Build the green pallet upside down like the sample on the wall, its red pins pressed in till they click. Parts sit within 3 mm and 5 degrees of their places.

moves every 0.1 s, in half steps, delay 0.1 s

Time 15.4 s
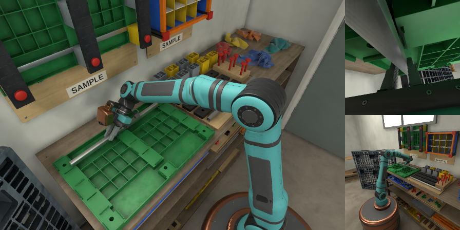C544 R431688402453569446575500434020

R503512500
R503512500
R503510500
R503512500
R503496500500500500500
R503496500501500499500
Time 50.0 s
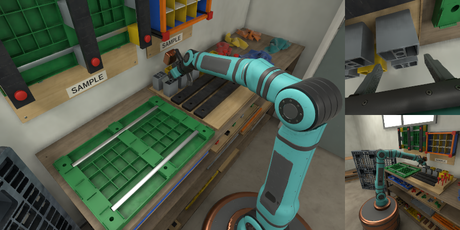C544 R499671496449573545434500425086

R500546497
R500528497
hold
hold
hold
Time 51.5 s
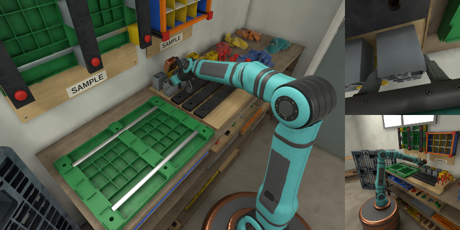C544 R499680496449573545434500425076

R490448477500494500500
R477444453500486500500
R459448419500476500500
R443452388500468500500
R433462367500462500500
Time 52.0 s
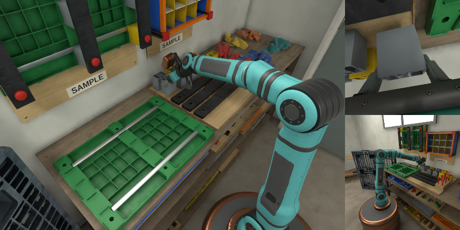C544 R496672490446573542439500421076

R427472358500460500500
R424482354501458502500
R425488352499458503500
R424492350498456501500
R425492351498456501500
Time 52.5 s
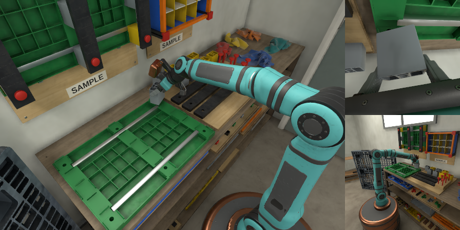C544 R480666460437573525464501407076

R426496352498456501500
R426496351498456500500
R429496350500456500500
R429496349500456502500
R429496351500458502500
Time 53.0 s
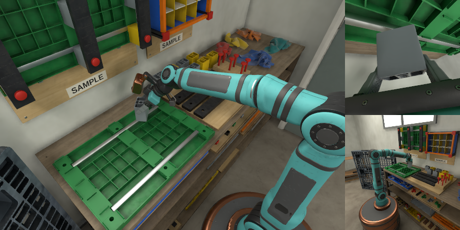C544 R464666428432574503495500400076

R429498351498458502500
R428498352498456500500
R428498351498456500500
R429498352498456500500
R431498352498456501500
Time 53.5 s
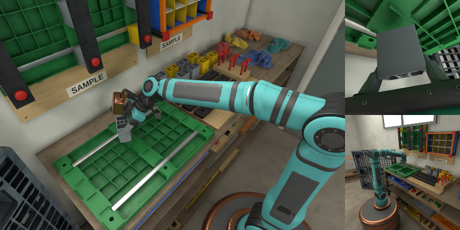C544 R448666396435574482527501404076

R433500352499456502500
R432504352499456502500
R433508352499458502500
R433512357497458501500
R440520368497462501500
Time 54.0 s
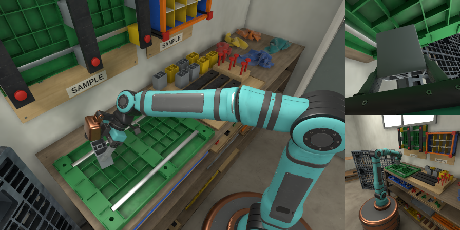C544 R433666365443573463556501417076

R448522387497466500500
R463520415499474502500
R474514440499482501500
R488508467
R495502486500496500500
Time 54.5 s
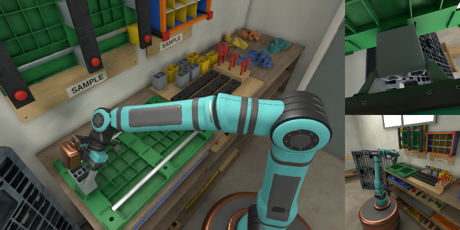C544 R422671342453573450574501432076

hold
hold
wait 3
R504496502
hold
R504496502
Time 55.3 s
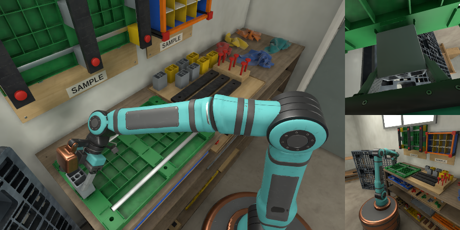C544 R421672340454573449575500434076

hold
hold
R504500502
R504502502
R503506503499500499500
R501508501
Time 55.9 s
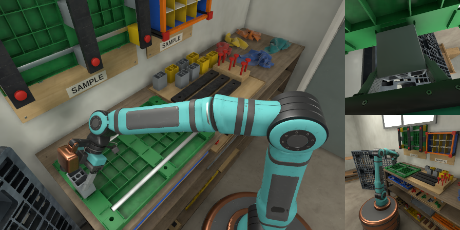C544 R421672340454573449575500434076

R501510501
R503510500
R503510500
R503510500
hold
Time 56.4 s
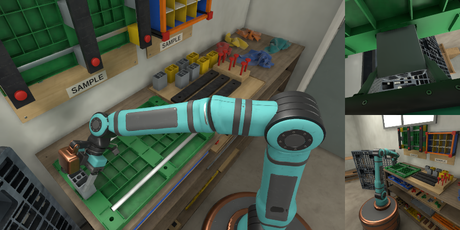C544 R421675341455573449575500434076

hold
R503498500500500500510
hold
hold
hold
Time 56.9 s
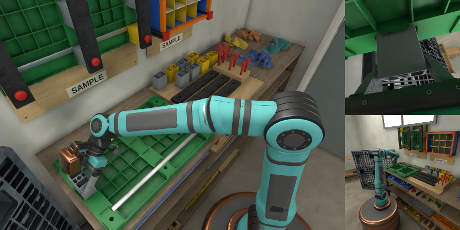C544 R421676341455573449575500434086

hold
R503486500
R503468500
R504448502501500501500
R504432502
R513436518500504500500
R524448542500512500500
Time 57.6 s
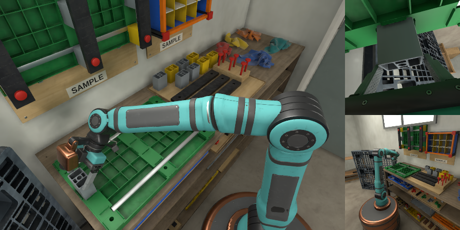C544 R421669341455573449575500434086

R543468577500520500500
R559482607500528500500
R569492629500534500500
R574494641501538501500
R578498647502538501500
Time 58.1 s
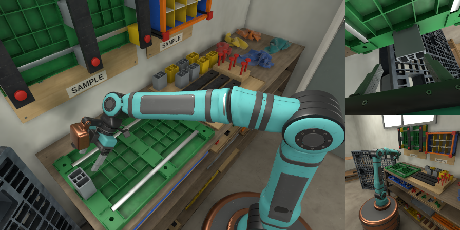C544 R430662358448573456564500423086

R580498648500538500500
R580500648500540500500
R581502648501540498500
R580504649503540499500
R582504650503538499500
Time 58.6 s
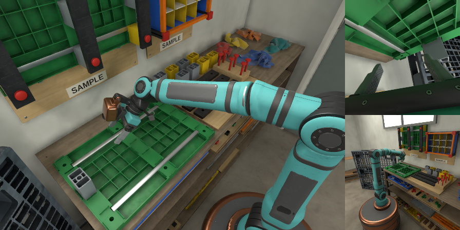C544 R447662390437573473539499408086

R582504650503538499500
R581504649502540499500
R581504651502540500500
R581504650502540500500
R582504650500540500500
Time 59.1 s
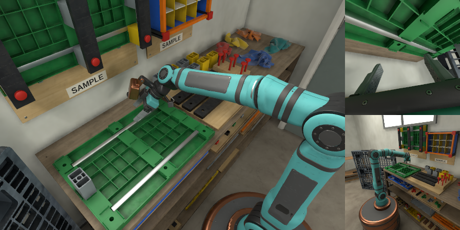C544 R464664422432573492511500401086

R582502649500540498500
R582502650502540498500
R584502649502538498500
R585504651502538500500
R584504652502540500500
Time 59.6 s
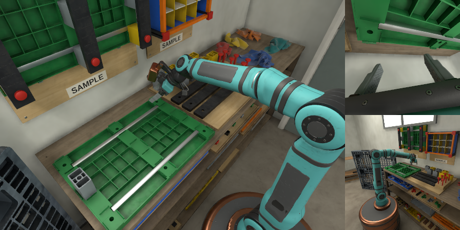C544 R482664455433573511483499402086

R585504651502540500500
R584504648502540499500
R584504648502540499500
R584504649502540499500
R580504641502538499500
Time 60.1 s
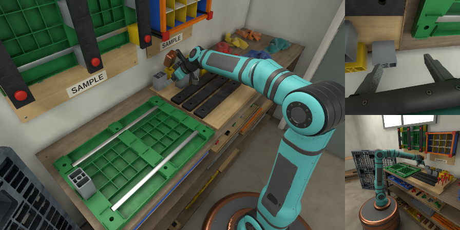C544 R500666487439573530455499411086

R573504629502534499500
R561502604502528499500
R544500577502520499500
R526498546502514499500
R512498521
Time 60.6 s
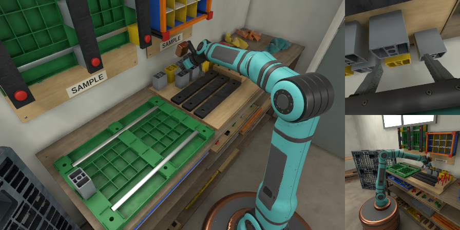C544 R515667513448573543436499423086

hold
hold
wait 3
R497496497
R496496496
hold
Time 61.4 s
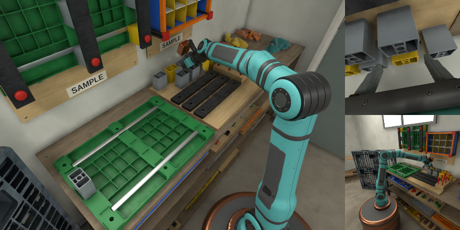C544 R516667516449573546433500426086

hold
hold
R502512496
R502528496
R502548496
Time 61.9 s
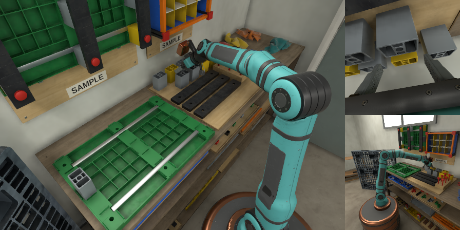C544 R516668516449573546433500426086

R500560497500502500500
R500558497
R500546497
R500526497
hold
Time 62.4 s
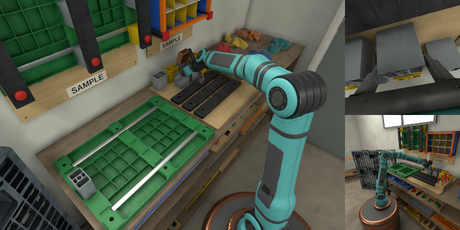C544 R516680516450573546433500426086

R500500497
hold
R500498497500500500483
hold
hold
hold
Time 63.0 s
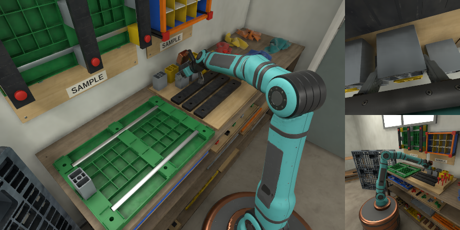C544 R516681516450573546433500426076

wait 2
R500480497
R496462493500498500500
R483448475500490500500
R463446453500480500500
R435454421500466500500
